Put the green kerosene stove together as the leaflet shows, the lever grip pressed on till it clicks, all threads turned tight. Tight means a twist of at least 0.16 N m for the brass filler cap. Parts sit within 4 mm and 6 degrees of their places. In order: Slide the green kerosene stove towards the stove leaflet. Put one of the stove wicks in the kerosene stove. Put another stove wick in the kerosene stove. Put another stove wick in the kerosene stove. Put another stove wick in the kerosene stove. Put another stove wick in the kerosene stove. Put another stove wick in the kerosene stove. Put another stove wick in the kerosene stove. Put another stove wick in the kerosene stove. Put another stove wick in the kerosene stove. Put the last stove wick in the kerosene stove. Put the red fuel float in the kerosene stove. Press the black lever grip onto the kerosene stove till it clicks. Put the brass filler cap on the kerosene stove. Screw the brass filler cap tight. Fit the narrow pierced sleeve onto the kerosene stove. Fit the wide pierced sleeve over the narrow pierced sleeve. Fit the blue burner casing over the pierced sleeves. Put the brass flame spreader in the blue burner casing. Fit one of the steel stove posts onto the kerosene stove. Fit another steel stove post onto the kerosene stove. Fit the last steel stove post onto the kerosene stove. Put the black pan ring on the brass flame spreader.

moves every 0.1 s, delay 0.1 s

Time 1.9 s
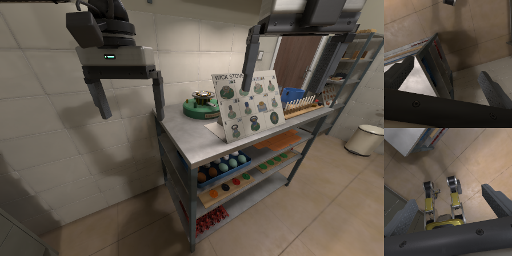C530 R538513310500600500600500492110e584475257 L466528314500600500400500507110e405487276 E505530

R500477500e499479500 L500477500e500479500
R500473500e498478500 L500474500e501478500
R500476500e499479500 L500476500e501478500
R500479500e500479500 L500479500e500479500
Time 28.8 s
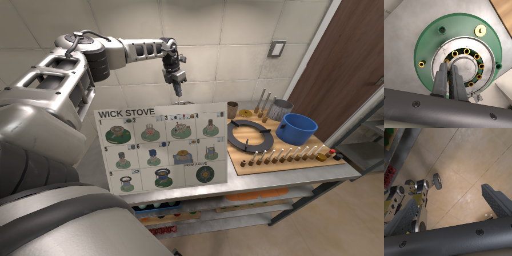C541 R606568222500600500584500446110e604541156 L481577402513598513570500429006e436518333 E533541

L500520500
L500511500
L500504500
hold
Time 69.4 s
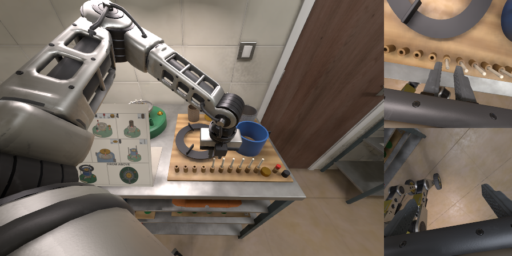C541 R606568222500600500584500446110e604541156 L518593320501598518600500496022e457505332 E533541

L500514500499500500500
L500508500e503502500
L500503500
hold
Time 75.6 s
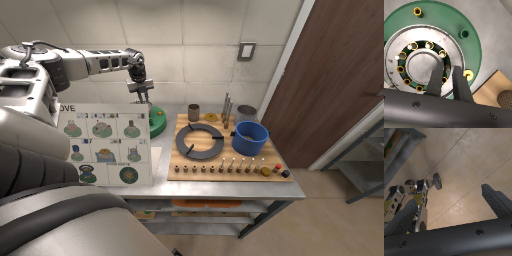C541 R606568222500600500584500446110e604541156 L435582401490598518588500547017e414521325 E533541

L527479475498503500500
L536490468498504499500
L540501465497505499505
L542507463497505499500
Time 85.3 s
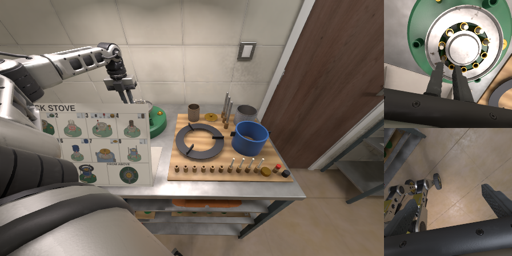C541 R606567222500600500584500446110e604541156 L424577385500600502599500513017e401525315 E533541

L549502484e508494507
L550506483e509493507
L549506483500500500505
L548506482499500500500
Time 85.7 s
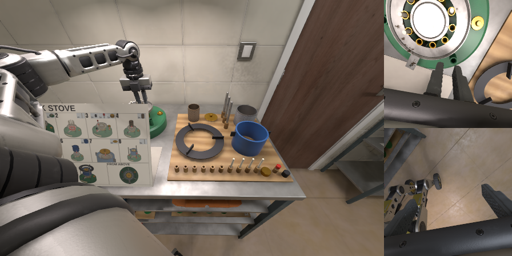C541 R606568222500600500584500446110e604541156 L444576378499600502599500513017e404522318 E533541

L549506482
L549507481
L548506480
L547506478e523492513
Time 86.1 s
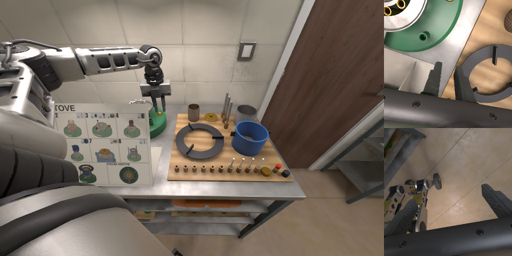C541 R606567222500600500584500446110e604541156 L465579371499600501599501513022e411520323 E533541

L546506477e524491512
L546507476
L545507474
L544506473499500499500
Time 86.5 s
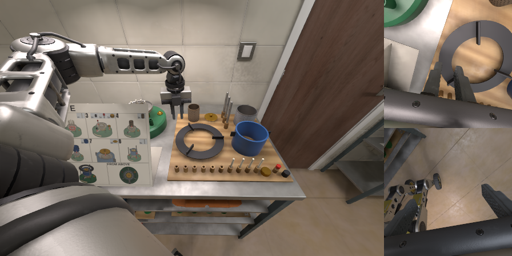C541 R606568222500600500584500446110e604541156 L485582361499600501599501513022e422517328 E533541

L542506471
L541506468
L540506467e533494507
L539506466e536495506
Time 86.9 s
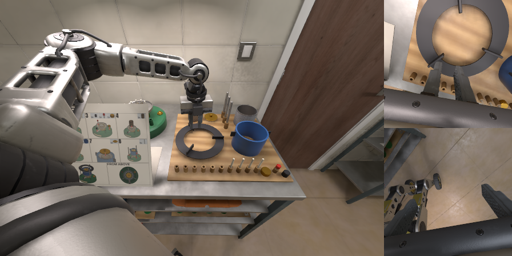C541 R606567222500600500584500446110e604541156 L503585349500600501599500513022e434516333 E533541

L538506465e536495504
L538507465
L537507465
L537508466
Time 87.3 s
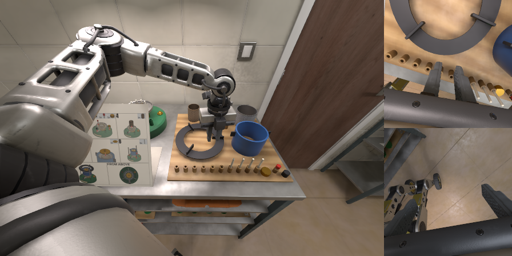C541 R606568222500600500584500446110e604541156 L520588334500600501599500513022e450514335 E533541

L533508470
L526507477
L516506485
hold
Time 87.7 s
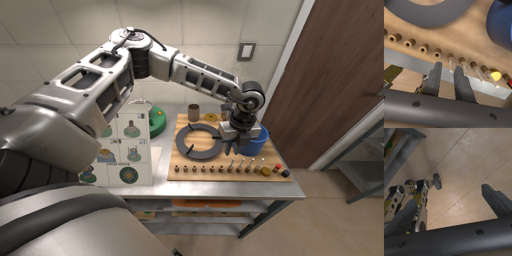C541 R606568222500600500584500446110e604541156 L534591321500600501599500513022e466515334 E533541

L501500499
hold
hold
L500507500499501500500
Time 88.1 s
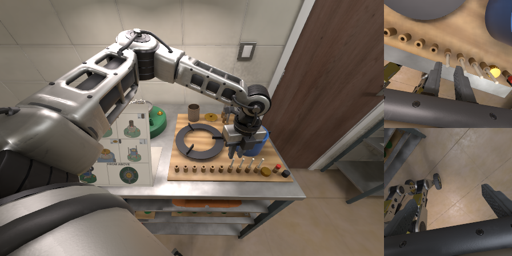C541 R606568222500600500584500446110e604541156 L535592319500600500599500513022e468516333 E533541

L500515499
L500518499
L500515500
hold
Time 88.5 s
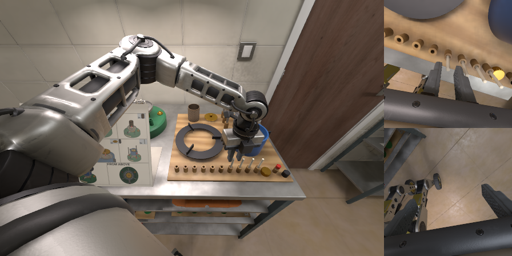C541 R606568222500600500584500446110e604541156 L535596319500600500599500512022e468519334 E533541

L500503500
hold
L500500500500500500485
hold
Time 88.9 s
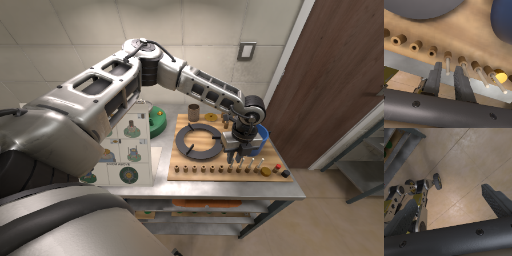C541 R606568222500600500584500446110e604541156 L535599319500600500599500512022e469520334 E533541

hold
L500500500500500500497
hold
hold
L500493500500500500506
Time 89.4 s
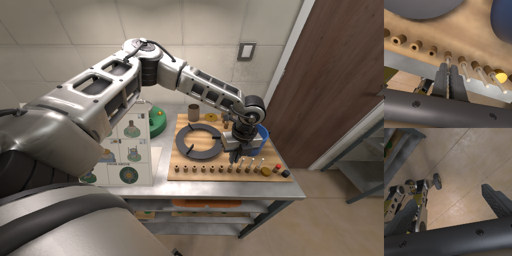C541 R606568222500600500584500446110e604541156 L535599319500600500599500512006e469520334 E533541

L500482500
L495471504
L486466511
L475467519e468483501
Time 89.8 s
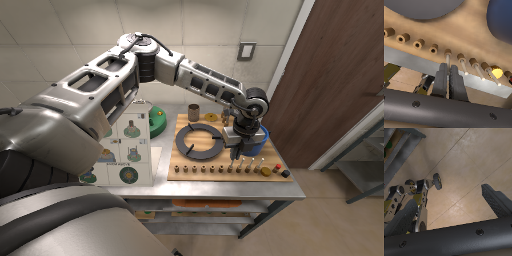C541 R606568222500600500584500446110e604541156 L535592320500600500599500512006e467516334 E533541

L466475526e459488501
L460483531e455495500
L459487532e456498498
L459489532
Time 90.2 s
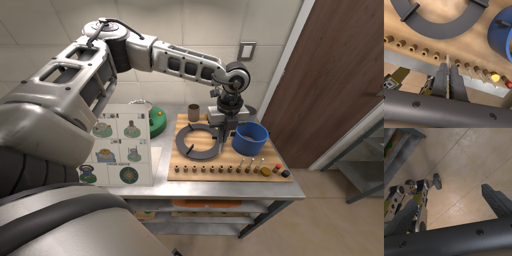C541 R606568222500600500584500446110e604541156 L522581330500600500599500512006e451512334 E533541

L459489532
L458491533
L458491533
L458492533
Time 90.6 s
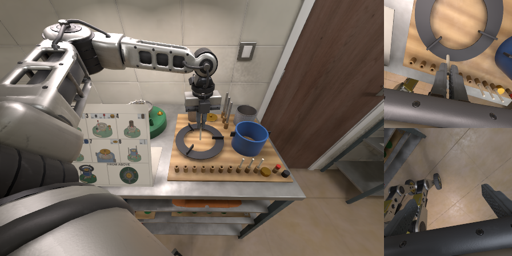C541 R606568222500600500584500446110e604541156 L504576344500600499599500512006e433513332 E533541

L459491533
L459491533e475502489
L458491533
L458492532
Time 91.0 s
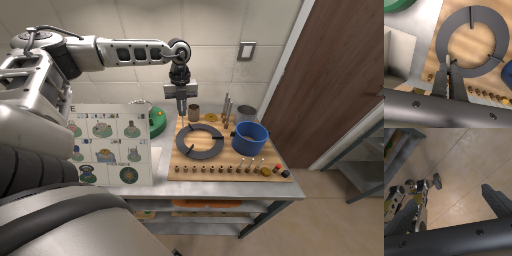C541 R606568222500600500584500446110e604541156 L486572358500600499599500512006e421515327 E533541

L458492532
L458491533
L459491533
L459491532
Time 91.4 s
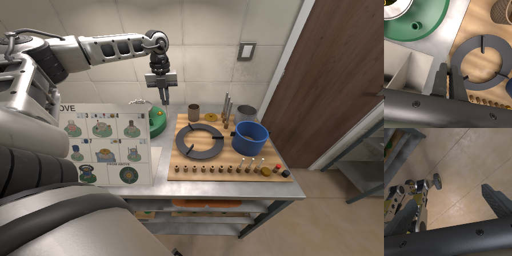C541 R606568222500600500584500446110e604541156 L468568372500600499599500512006e414517324 E533541

L459492532
L459493532e503496501
L459495532
L465500528
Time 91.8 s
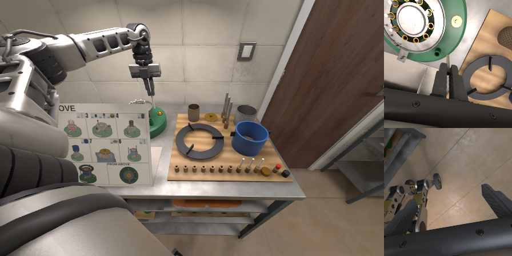C541 R606568222500600500584500446110e604541156 L450565385500600499599500512006e414517324 E533541

L474508521
L485510513
L494506505
hold
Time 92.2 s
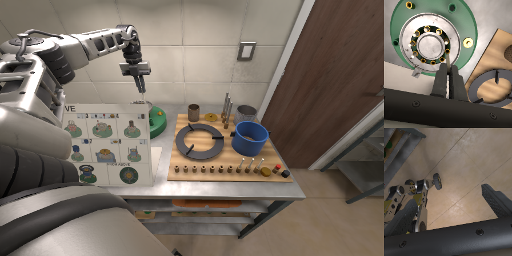C541 R606568222500600500584500446110e604541156 L438567394500600499599500512006e417518326 E533541

hold
hold
L501505500502499500500
L501510500504499500500
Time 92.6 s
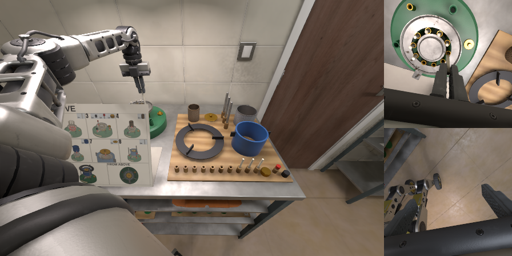C541 R606568222500600500584500446110e604541156 L438568395500600500599500512006e417518326 E533541

L500511500
L500511500
L501517500
L501525500
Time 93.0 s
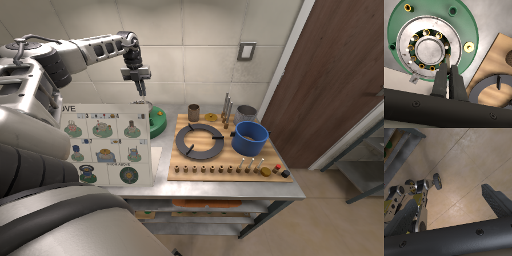C541 R606568222500600500584500446110e604541156 L438572395500600503599500513006e415520325 E533541

L500530500
L500529500
L500520500
L500511500
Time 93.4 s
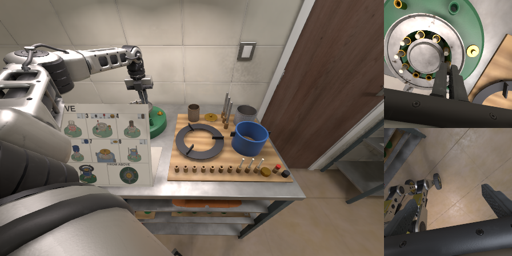C541 R606568222500600500584500446110e604541156 L438583395500600503599500513006e414523325 E533541

hold
L500502500
hold
L500500500
L500500500500500500511
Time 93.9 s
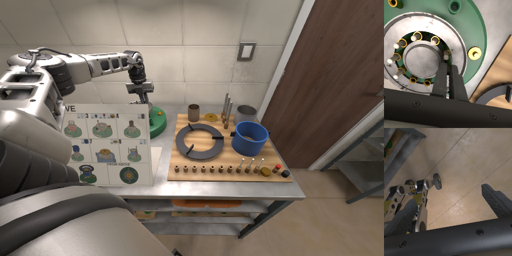C541 R606568222500600500584500446110e604541156 L438586395500600503599500513006e414524325 E533541

hold
hold
hold
L500498500
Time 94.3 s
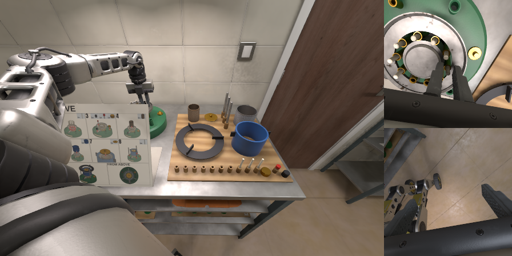C541 R606568222500600500584500446110e604541156 L438586395500600503599500513017e414524325 E533541

L500488500
L503477498
L515474489
L528477480499500500500
